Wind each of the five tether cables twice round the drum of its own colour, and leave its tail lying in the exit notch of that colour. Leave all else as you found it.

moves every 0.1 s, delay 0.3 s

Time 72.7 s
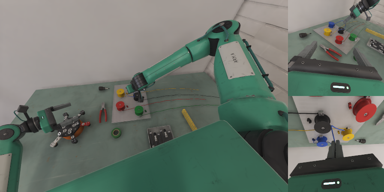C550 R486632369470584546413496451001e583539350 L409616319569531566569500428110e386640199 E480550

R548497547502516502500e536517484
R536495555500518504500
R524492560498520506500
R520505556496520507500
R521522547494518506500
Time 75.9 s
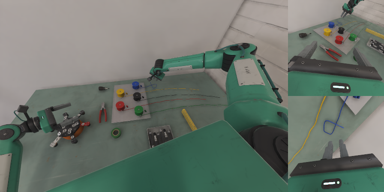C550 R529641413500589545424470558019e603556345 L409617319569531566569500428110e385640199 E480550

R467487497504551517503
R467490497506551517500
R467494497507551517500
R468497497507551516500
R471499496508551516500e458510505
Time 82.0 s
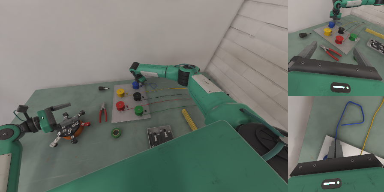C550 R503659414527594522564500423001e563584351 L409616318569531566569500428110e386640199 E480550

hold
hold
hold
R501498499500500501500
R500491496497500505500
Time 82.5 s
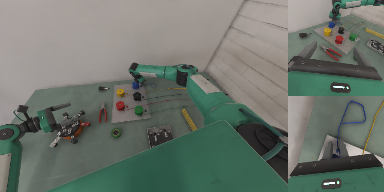C550 R503660415528593522564500423028e561584351 L409616318569531566569500428110e386640199 E480550

R500484493494500508500
R501487495495500506500
hold
hold
hold
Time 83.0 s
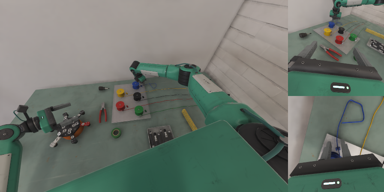C550 R502656413522596519563500423028e565583351 L409616318569531566569499428110e386640199 E480550

R501503499
R502507499
R502506499
R501502499500500500472
hold
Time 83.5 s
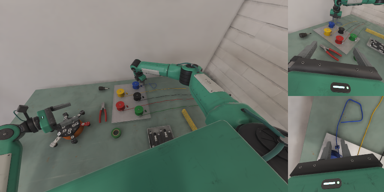C550 R502656413520597517564500423028e566583351 L409616318569531566569499428110e386640199 E480550

hold
hold
hold
R501497500
R501497501
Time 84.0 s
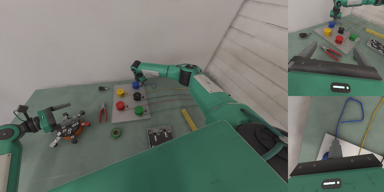C550 R502658413520597517564500423000e565584351 L409616318569531566569500428110e386640199 E480550

R501500501502500498500e493497501
R501504500504500496500
R500505501505500495500
R499504501504500495500
R500501501
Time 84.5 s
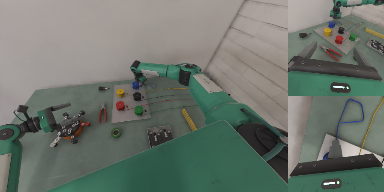C550 R503659414523595519564500423000e564583351 L409616318569531566569500428110e386640199 E480550

R501500500501500499529
R501500500
hold
hold
R502498498
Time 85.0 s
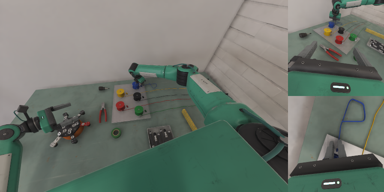C550 R502660414527593523564500423023e562583351 L409616318569531566569500428110e386640199 E480550

R502492496496500504500
R502485495493500508500
R502487497495500507500
hold
R500499499
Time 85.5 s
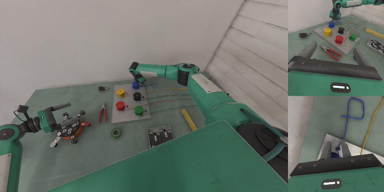C550 R503658413524595520564500423029e563583351 L409616318569531566569499428110e386640199 E480550

hold
R501500499
R501504499
R501507499
R501505499
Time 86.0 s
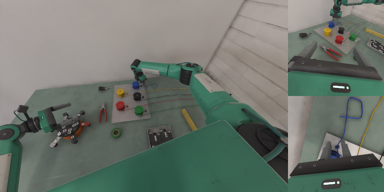C550 R502656413520597517564500423029e566582351 L409616318569531566569499428110e386640199 E480550

R501501499500500500471
hold
hold
hold
hold
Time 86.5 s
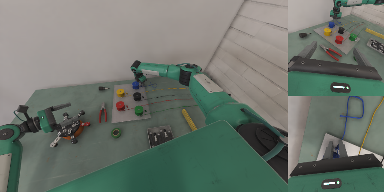C550 R502658413520597517564500423006e565583351 L409616318569531566569500428110e386640199 E480550

R501497500
R501497501
R501500501502500498500
R501505500504500496500
R500506501505500495500
R499504501504500495500
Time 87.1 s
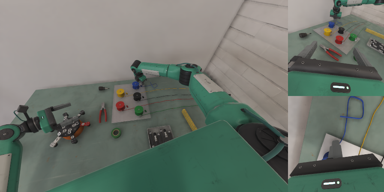C550 R503658413520596517564500423000e565583351 L409616318569531566569500428110e386640199 E480550

R500501501503500496500
R501499500501500499529
R501499500500500500500
hold
R501499499
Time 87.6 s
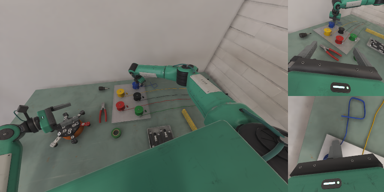C550 R502660414528593523564500423000e562584351 L409616318569531566569499428110e386640199 E480550

R501498498500500501500
R502491496496500505500
R502485495493500508500
R502487497495500506500
R500495498
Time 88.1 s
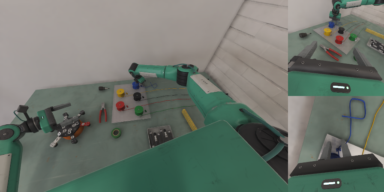C550 R502659414526594522564500423029e562584351 L409616318569531566569499428110e386640199 E480550

hold
hold
hold
hold
R502500499
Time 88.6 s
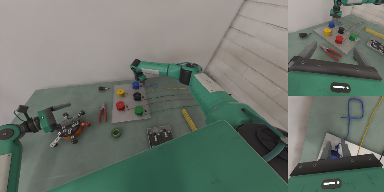C550 R502656413520597517564500423029e566582351 L409616318569531566569499428110e386640199 E480550

R502500499
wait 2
R513475498501508498500
R527453497503515496497
R544453496503516496500
R557467495502516496500
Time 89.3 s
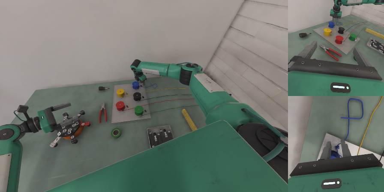C550 R503655413521596516563500422029e566582351 L409616318569531566569499428110e386640199 E480550

R565479496502515496500
R567487496501513496500
R567492496501512496500
R567495495501512496497
R567499495501512496500e538494485
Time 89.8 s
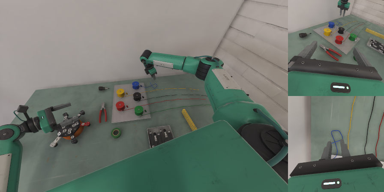C550 R530637411532594514538501408026e585573350 L409616318569531566569500428110e386640199 E480550

R567501495500511496500
R566502496500511496500
R566504495500512496500
R566505495501513496500
R565507495501514496497
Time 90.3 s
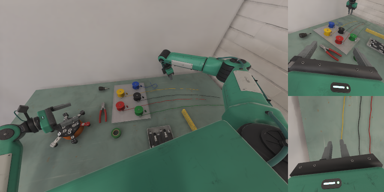C550 R565636409540591507517500402023e607571342 L409617319569531566569500428110e385640199 E480550

R562510495500519494500
R554511496499522493500
R532508497499514495500
R510502498500505498500
hold
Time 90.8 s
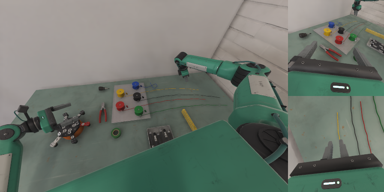C550 R600641406548587494488500401020e621571333 L409616319569531566569500428110e385640199 E480550

hold
hold
hold
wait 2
R498498499
R497498500
